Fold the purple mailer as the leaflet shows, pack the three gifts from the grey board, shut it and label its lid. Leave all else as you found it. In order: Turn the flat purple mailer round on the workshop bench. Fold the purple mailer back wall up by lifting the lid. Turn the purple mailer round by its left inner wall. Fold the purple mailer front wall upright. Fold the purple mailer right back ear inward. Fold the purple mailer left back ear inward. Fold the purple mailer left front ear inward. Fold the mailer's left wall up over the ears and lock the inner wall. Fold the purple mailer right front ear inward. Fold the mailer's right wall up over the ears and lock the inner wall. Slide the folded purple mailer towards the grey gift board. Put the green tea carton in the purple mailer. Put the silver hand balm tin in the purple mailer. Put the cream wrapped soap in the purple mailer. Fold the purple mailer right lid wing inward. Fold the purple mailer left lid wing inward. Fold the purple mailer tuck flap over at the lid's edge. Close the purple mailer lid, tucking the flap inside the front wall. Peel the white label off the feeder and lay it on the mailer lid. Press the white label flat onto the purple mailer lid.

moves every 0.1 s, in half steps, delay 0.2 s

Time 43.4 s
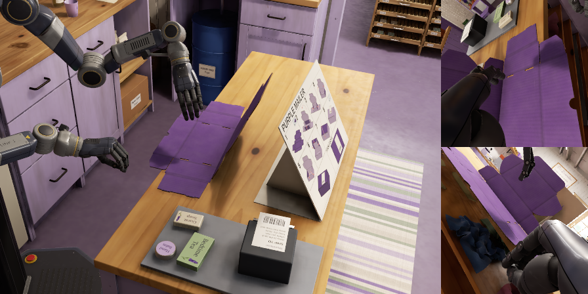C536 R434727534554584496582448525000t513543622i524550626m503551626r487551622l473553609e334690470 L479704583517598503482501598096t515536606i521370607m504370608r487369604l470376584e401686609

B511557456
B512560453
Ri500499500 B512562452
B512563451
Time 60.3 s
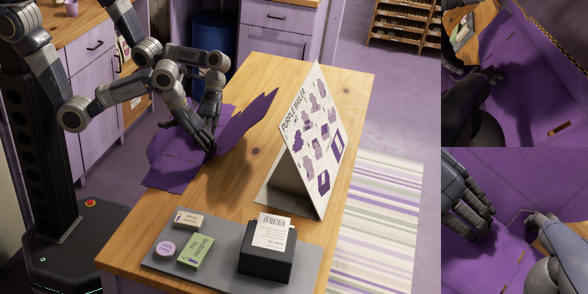C536 R480713551472595515592531477096t515464606i521630607m504631608r488631604l469625583e401692549 L496729585507600496530502595096t514537605i521370607m504370608r487369604l470376584e440690651

R456438425504488493500i500487510m500488510r500488510
R453466429506474486500t500509507i500486510m500488509r500488509l501489509 L499514504
R454484437507458475500t500506504i500487508m500488508r500488508l500489509 L502472506504500501500
R455490447507446469500t500504502i500492505m500489506r500489506l500491507 L504424513504494501500
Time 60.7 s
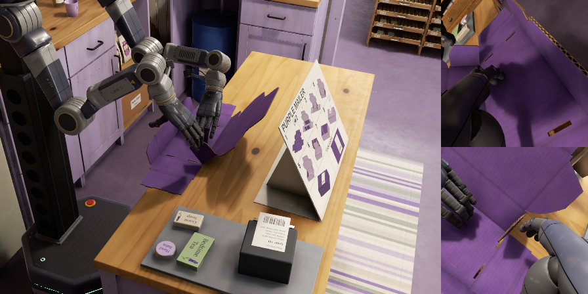C536 R472702538476596516595527484096t515474615i521618617m504619618r488619614l472616594e401691545 L496729585507600496530502595096t514537606i522370607m504370608r487369604l470376584e440690651

R462490464505438469500t500504502i500494503m500494503r500494503 L499398538506482505500t502501500m500499499
R471488480501436470500t500505502m500497501r500497501 L489402568511468507500t504503498m500491495
R490482503495434476500t500508504 L488418590514454510500t504504497m500490494
R512476526488434481500t500504501i500495502m500497501 L491434601514444512500
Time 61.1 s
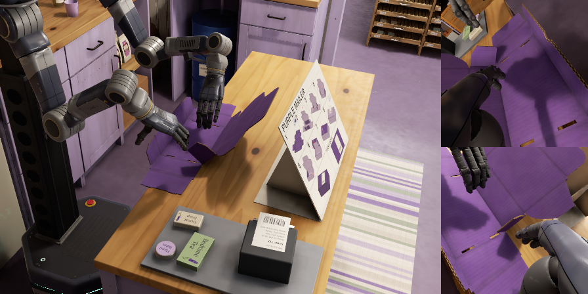C536 R465699527492599513596504526096t515481619i521607624m504607625r488608621l472605602e393694541 L497713591505600500520499598096t512533609i522370607m504378613r487369604l470376585e442689651

R532472544484434482500t501500500i500499500m500499500 L501456598515440514500
R543470558485434484500t500503501i500499500 L512472586515438514500
R551470572485436484500t500510503i500497501m500498500 L524488570512438513500
R556470579485442486500t500502501i500502499m500501500 L532500557512438511500
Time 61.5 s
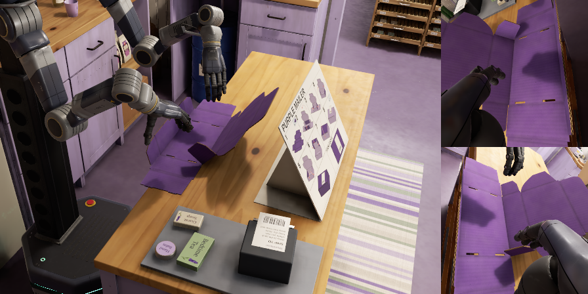C536 R469694533503600503571495570096t515485621i521604625m504605625r488607621l472605602e396691537 L496700612494599510479489597096t515536606i522370607m504370608r487369604l470376585e440690656

R549480577488458489500t500499500i500502499 L537506547510436512500
R541500571494476494500i500503499 L537508539509438510500
R533542561501490498500 L535512525509442508500
R526584553505498503500 L533520505507446508500
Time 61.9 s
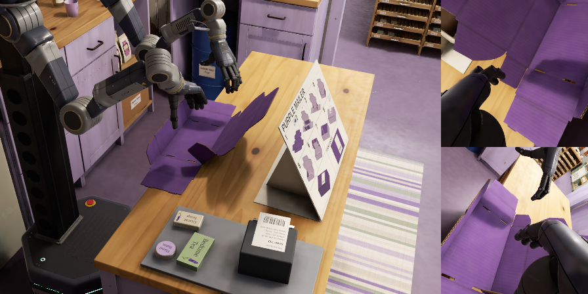C536 R481689549513599496539499592096t515489623i521605624m504606625r488607621l472605602e408684536 L503700624479597511437478574096t515536606i522370607m504370608r487369604l470376585e441690658

R520614544506500506500 L540548473506454506500
R513624536507500508500 L544570453506462505500
R506602521 L527550465502478501500
R500570508 L506516486
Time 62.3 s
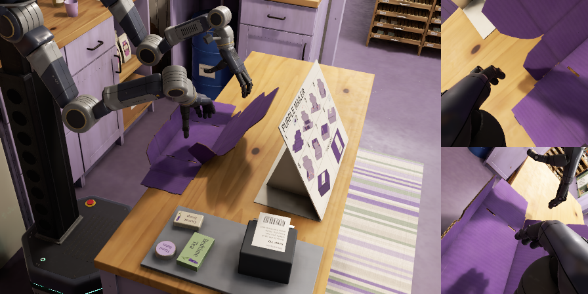C536 R487709561509600500536497593096t515488623i521606624m504606625r488607621l472605602e407687541 L511708622469595506415470544096t515536606i522370607m504370608r487369604l470376585e442689655

R496552501
R494546502
R496530501
hold
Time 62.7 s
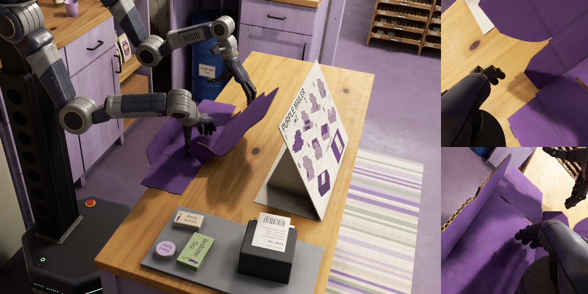C536 R488724563508600501537496593096t515487623i521606624m504606625r488607621l472605602e404690544 L514712619468595505413469538096t515536606i522370607m504370608r487369604l470376584e443688653

Rt501503501
Rm500500501
Rt501504501
hold
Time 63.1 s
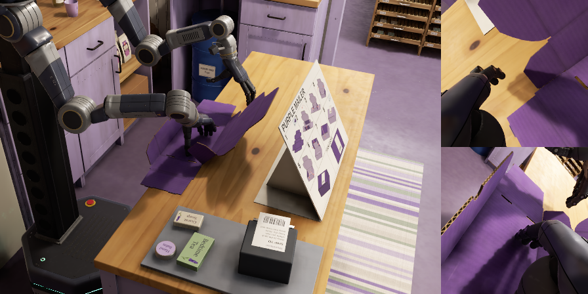C536 R488724564509600500537497593096t515485622i521606624m505606625r488607621l472605602e403690544 L513712619469595505413469538096t515536606i522370607m504370608r487369604l470376584e443688653

Rt501505502m499500501
L490512480
Rt501505501 L475530451501500502500
Rm498500501 L464530442
Rt501506501 L461514455
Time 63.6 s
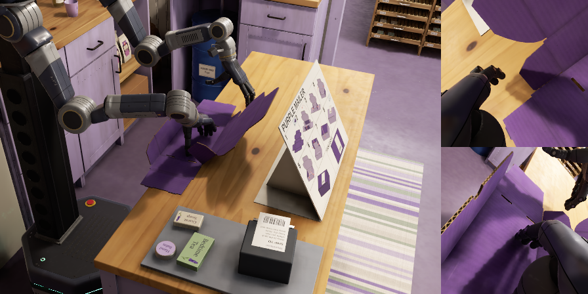C536 R488724563509600500536497593096t515486622i521606624m505606625r488607621l472605602e404690544 L512714616469595505413469538096t515536606i522370607m504370608r487369604l470376584e442689653

Rt500506502i500499500m499499501 L456488474
Rt500508503i500497501m499497501 L445468490i500501500
Rt500507503i500498501 L443464484
Rt500505502m499498501 L448470466
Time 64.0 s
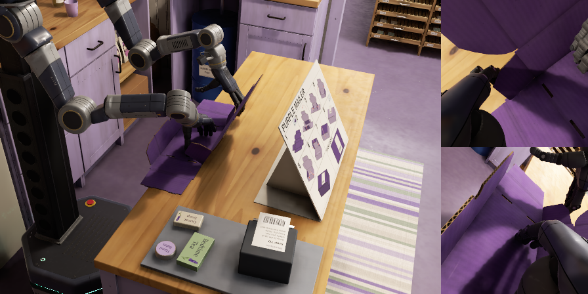C536 R488724563509600500536497593096t515486622i521605624m505607625r488607621l472605602e404690544 L502715608468595505413469538096t515536606i521369607m504370608r487369604l470376585e437692651

Rt500504501i500501500m500499500 L461482449
L474494435m501499500
Rt500504502 L490508428i504502502m503498499
L511524432i505502502
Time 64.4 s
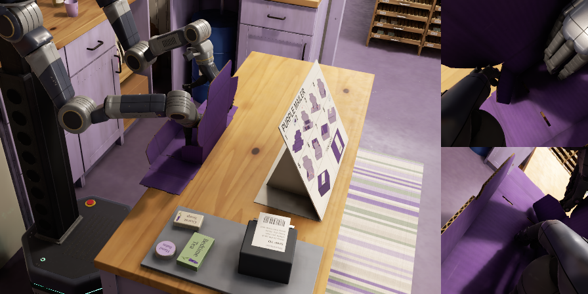C536 R488724563509600500537496593096t515485622i521604625m503605625r488607621l472605602e404690544 L493710601468595504412469537096t515536606i517369605m503371609r487369604l470376584e434693649

Rt500504502m501501501 L516524451i505500501
L511512480i504500500
Rt500503501 Li504499500
Ri500501500
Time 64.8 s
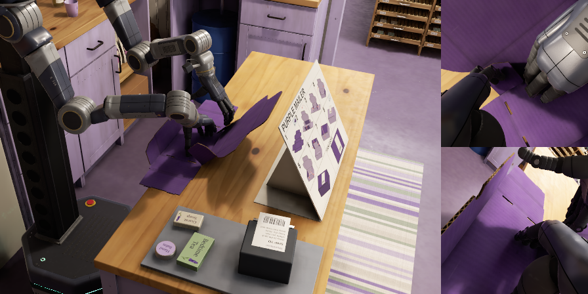C536 R488724563509600500537496593096t515486622i521604625m503606625r488607621l472605602e403690544 L494713588468595505413468538096t515536606i521372608m504369608r487369604l470376584e437690644

R494520500 Li501498499
hold
L499480517i499498499
L499450544e512498517
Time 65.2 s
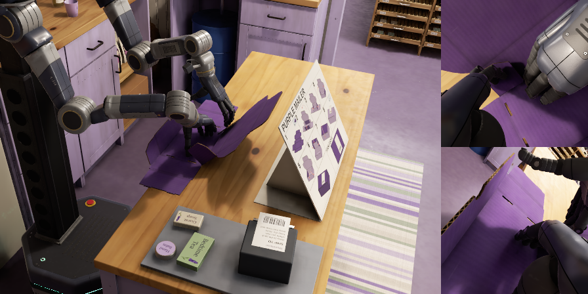C536 R488724563509600500537496593096t515485622i521605624m503605625r488607621l472605602e403690544 L494713589468595505413469538096t515536606i524371608m504369608r487369604l470376585e437690644

L499442559i498499499
L499450559500502500500
L477464555500506500500
L442480557500510500500
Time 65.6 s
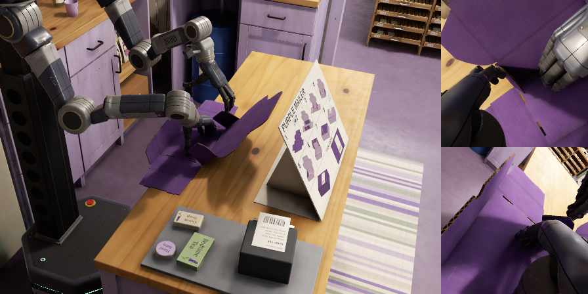C536 R488724563509600500537496593096t515485622i521605624m503605625r488607621l472605602e403690544 L494704598468595504413469538096t515536606i522370607m504369608r487369604l470376584e438690647

L418492561499510498500i499501500
L414496560499512498500
L414502562500514500500
L417510563500514500500
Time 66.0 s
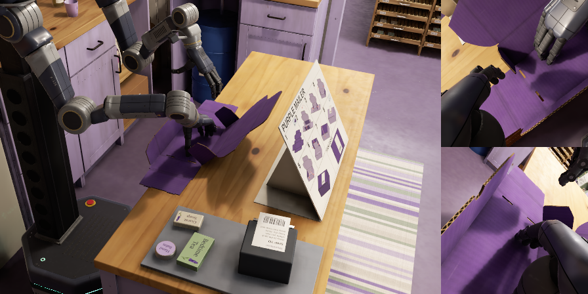C536 R488724563509600500537496593096t515485622i521605624m503605625r488607621l472605602e403690544 L481700611471595506415471545096t515536606i521370607m504369608r487369604l470376584e431695652

L419518562499516498500
L421524562498518499500
L443520545499512498500
L476508518
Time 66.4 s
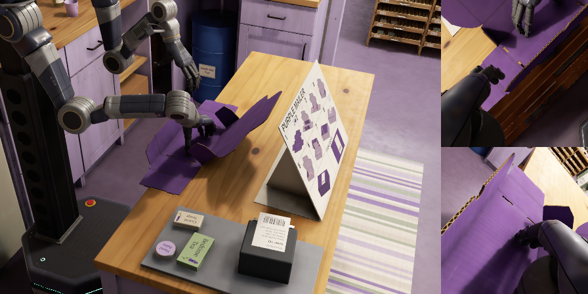C536 R488724563509600500537496593096t515485622i521605624m503605625r488607621l472605602e403690544 L462702625473596508421473555096t515536606i521371607m504369608r487369604l470376584e412700659

L497502503501502502500
hold
hold
L508524498
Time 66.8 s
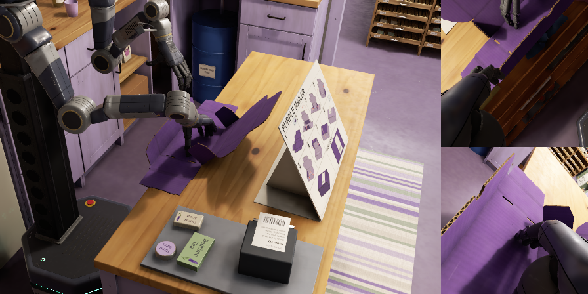C536 R488724563509600500537496593096t515485622i521605624m503605625r488607621l472605602e404690544 L457704630474596508423474558096t515536606i521371607m504369608r487369604l470376584e401701660

L518560499500504500500
L531562493
L545534482
L551506468
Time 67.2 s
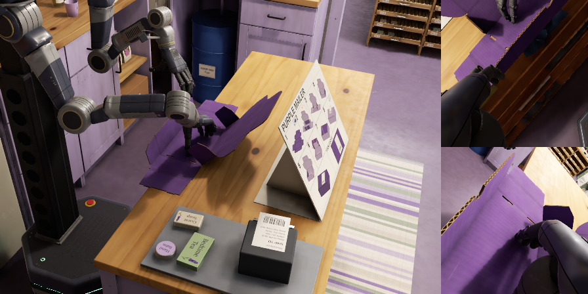C536 R488724563509600500537496593096t515485622i521605624m503605625r488607621l472605602e404690544 L460712629473596509424473559096t515536606i521371607m504369608r487369604l470376585e397701661

L549492456
L537488443
L518488434m500499500
L493492435499502498500i501499500
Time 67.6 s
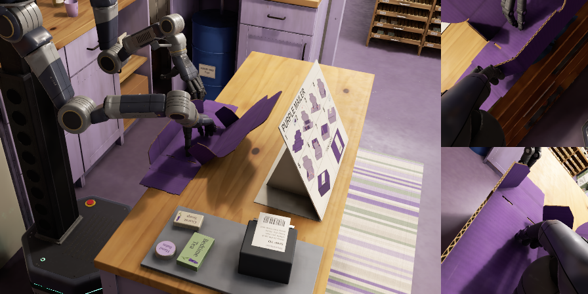C536 R488724563509600500537496593096t515485622i521605624m503605625r488607621l472605602e403690544 L471714622473596509424473559096t515536606i520371607m504370608r487369604l470376584e407701660

L470496442i502498499
L449504457
L437512473i503498499
L450510488
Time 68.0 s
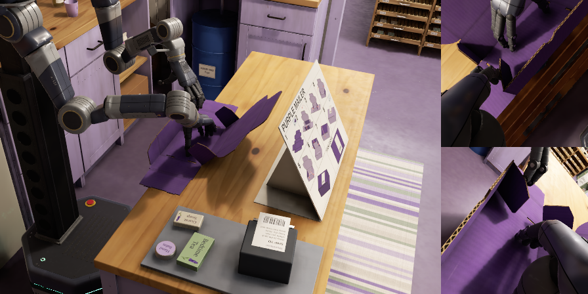C536 R488724563509600500537496593096t515485622i521605624m503605625r488607621l472605602e403690544 L468712608474596509424474560096t515536606i520370607m504369608r487369604l470376584e413700658

L478504496i502500501
L496502499i501501501
hold
Li501502501
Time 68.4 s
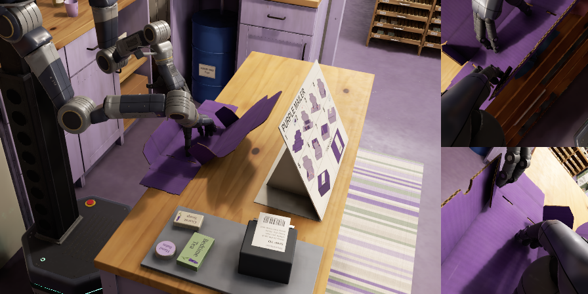C536 R488724563509600500537496593096t515485622i521605624m503605625r488607621l472605602e403690544 L459714606474596509424474560096t515536606i522368606m504369608r487369604l470376584e406701660

Li501502501
L517482514
L542454535i500502501
L530448543
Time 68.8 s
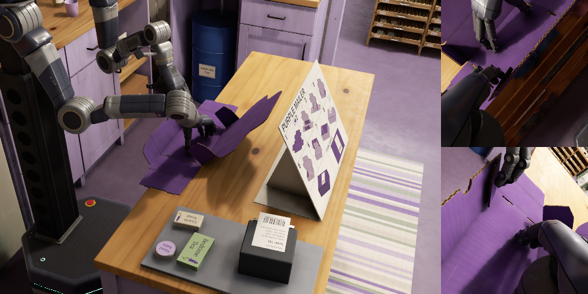C536 R488724563509600500537496593096t515485622i521605624m503605625r488607621l472605602e404690544 L460714606474596509424474560096t515536606i522370607m504369608r487369604l470376585e406701660

L486462538498502499500i499500500
L442482522494504494500
L409498505492506488500
L412524485490508486500
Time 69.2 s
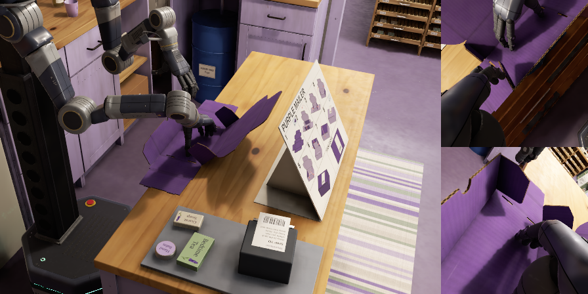C536 R488724563509600500537496593096t515485622i521605624m504605625r488607621l472605602e403690544 L461704614476597508424476561096t515536606i522371607m504369608r487369604l470376584e411701658

L434556470488508487500
L469570466490506488500
L501566468493502492500
L523540474
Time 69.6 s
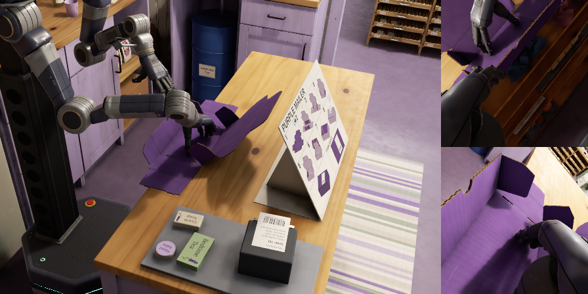C536 R488724563509600500537496593096t514485622i521605624m503605625r488607621l472605602e404690544 L445712610486599501426489567096t515536606i521370607m504369608r487369604l470376584e384699666

L532508482
L530490489
L526488490
L522490491
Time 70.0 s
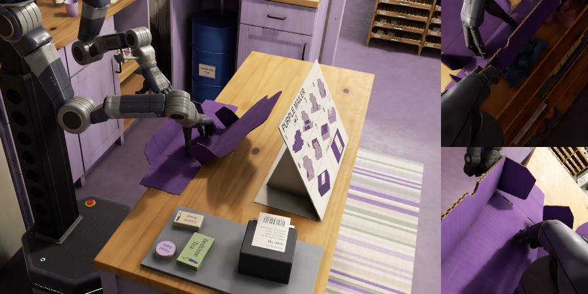C536 R488724563509600500537496593096t515485622i521605624m503605625r488607621l472605602e404690544 L450718605488599499426492567096t515536606i521370607m504369608r487369604l470376585e382698668

L519490494l499498498
L511494496
L506498498l499498497
L494498514
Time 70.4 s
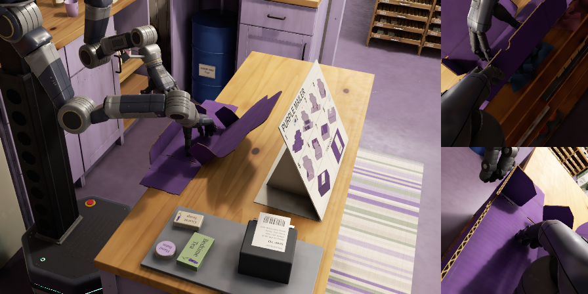C536 R488724563509600500537496593096t515485622i521605624m503605625r488607621l472605602e404690544 L454716604488599499426492567096t515536606i521370607m504369608r487369604l470376584e389700665

L479496542
L492494576498504501500
L523490602498506501500l500500501
L546490616498506501500
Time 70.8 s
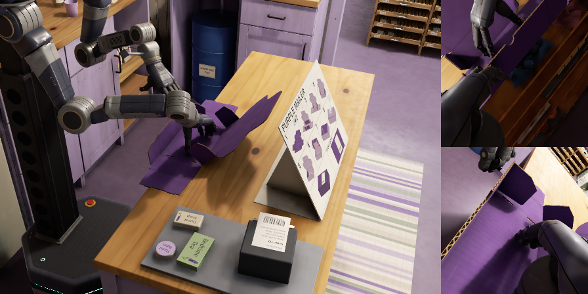C536 R488724563509600500537496593096t515485622i521605624m503605625r488607621l472605602e404690544 L452716610488599498426492567096t515536606i521370607m504369608r487369604l469374582e385699666

L556494617496508501500
L562508613486514496500
L564524608469518488500
L555542592457520482500
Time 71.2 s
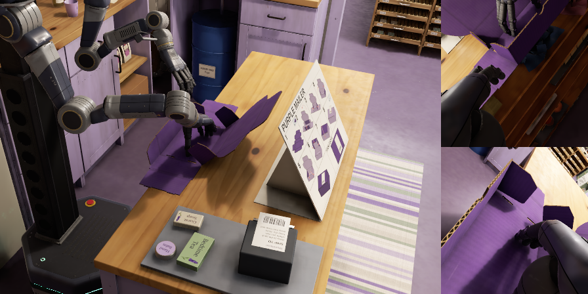C536 R488724563509600500537496593096t515485622i521605624m503605625r488607621l472605602e404690544 L463714635488599495431496572096t515536606i521370607m504369608r487369604l469375584e385699660

L541558567451522475500
L529572541453520475500
L519582521456516480500
L516586512461514483500
